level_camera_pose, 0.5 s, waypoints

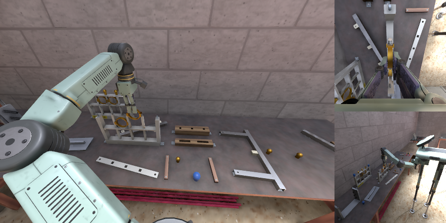R -171 303 465, 0 100 -1, -8 -1 -100, 11. Base. Head 4 35. Camera 559, 0 57 82, 100 0 0
R457576366500600499492499400011 B500500500 E500500

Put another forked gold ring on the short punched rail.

R457579366500600500494500400000
